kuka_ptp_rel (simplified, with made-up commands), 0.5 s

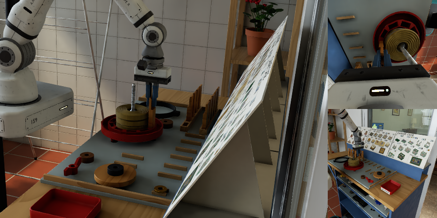R joints -17 24 115 0 41 -82, 512 135 145, 1 0 -100, -99 -15 -1, 7. Torso joints 549. Base. Camera 1110 -1098 604, -39 86 -33, 90 43 6

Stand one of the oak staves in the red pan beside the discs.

PTP_REL {A1 0.09, A2 1.12, A3 0.37, A4 0.02, A5 -1.46, A6 -0.10}
GRIP(0.5)
